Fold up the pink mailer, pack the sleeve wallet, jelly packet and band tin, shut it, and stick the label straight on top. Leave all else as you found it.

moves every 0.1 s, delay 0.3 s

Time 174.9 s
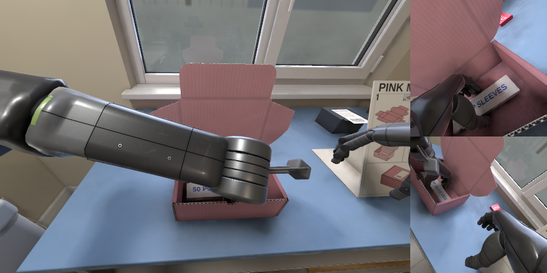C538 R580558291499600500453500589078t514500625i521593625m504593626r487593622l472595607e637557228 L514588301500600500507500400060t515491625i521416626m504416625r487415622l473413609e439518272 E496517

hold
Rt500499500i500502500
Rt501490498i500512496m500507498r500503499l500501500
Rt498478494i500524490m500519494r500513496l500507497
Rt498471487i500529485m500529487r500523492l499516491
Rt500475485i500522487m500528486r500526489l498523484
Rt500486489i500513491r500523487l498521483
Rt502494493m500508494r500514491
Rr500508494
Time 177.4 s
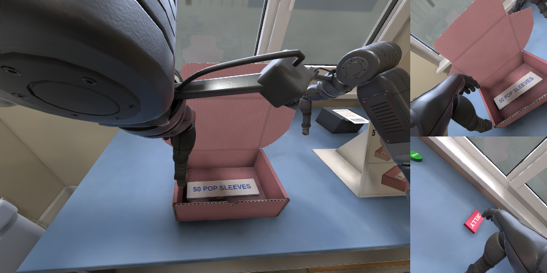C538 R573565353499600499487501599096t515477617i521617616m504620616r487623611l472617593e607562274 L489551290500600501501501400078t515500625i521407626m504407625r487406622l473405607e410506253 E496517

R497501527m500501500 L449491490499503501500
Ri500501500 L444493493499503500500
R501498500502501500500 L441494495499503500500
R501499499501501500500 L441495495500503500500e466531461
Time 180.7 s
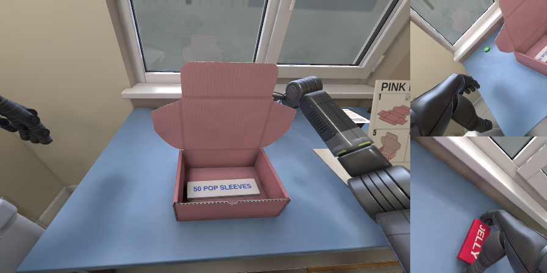C538 R571588378500600500502500600096t515482620i521611622m504611623r488609620l472607601e592565283 L431541280500600500489500401078t515500625i521407626m504407625r487406622l473405607e370534220 E496517

Rt500506502m500495500r500496500
Rt500506502i500497500m500494500r500496500
Rt500503501m500494500r500495500
Rm500494500r500501500
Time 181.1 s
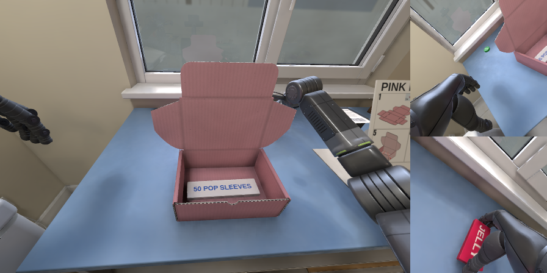C538 R571588378500600500502500600096t515486622i521603625m504604625r488602622l472602603e592565283 L431541280500600500489500401078t515500625i521407626m504407625r487406622l473405607e370534220 E496517

Rt500509502i500496501m500499500r500499500l500497502
Rt500516504i500493502m500499501l500494503
Rt500520504i500491502m500497501
R501496498t499518504i500490502m500495501r500497501
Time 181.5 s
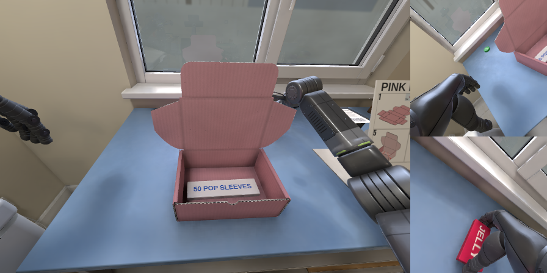C538 R571588378500600500502500600096t515487623i521601625m504600625r488601622l472602603e592565283 L431541280500600500489500401078t515500625i521407626m504407625r487406622l473405607e370534220 E496517

R501482499
R500465499t499516503
R499455499r500498500
R499458498
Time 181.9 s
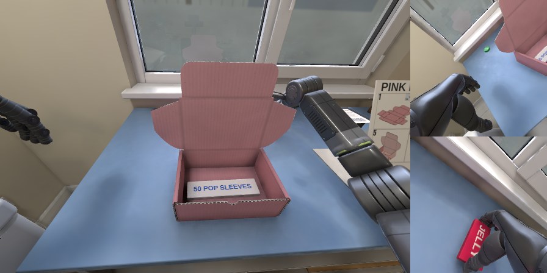C538 R571587378500600500502500600096t515490624i521601625m504601625r487601622l472596606e592565283 L431541280500600500489500401078t515500625i521407626m504407625r487406622l473405607e370534220 E496517

R500472498
hold
Rr500497501
hold
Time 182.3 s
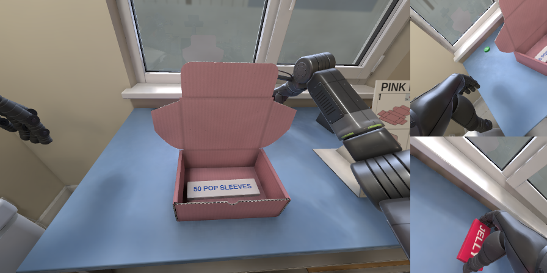C538 R571571378500600500502500600096t515490623i521601625m504601625r487601621l472596606e589556285 L431541280500600500489500401078t515500625i521407626m504407625r487406622l473405607e370534220 E496517

R500498499
R502494487501496500500
R505487465500488500500
R509481446500482500500
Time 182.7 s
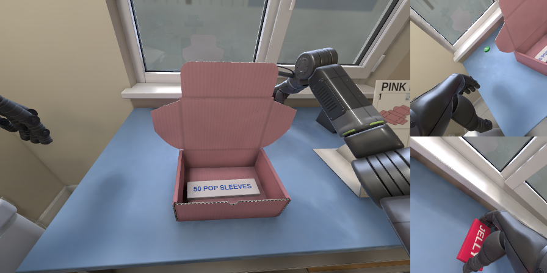C538 R571570378500600500502500600096t515490623i521601625m504601625r487601622l472596606e588555285 L431541280500600500489500401078t515500625i521407626m504407625r487406622l473405607e370534220 E496517

R510479440500480500500e543509473
R509479440499480500500
R509479441499480500500
R508480440499479501500 L500500500
